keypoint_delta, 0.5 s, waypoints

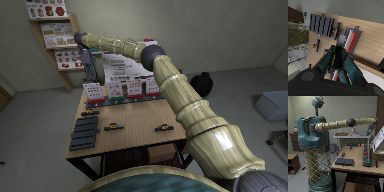R -347 464 660, 9 91 -41, -14 42 90, 15. Base. Head -19 44. Camera 670, 0 69 72, 100 0 0

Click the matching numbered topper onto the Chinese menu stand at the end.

R485518510498508516502495489 B500500500
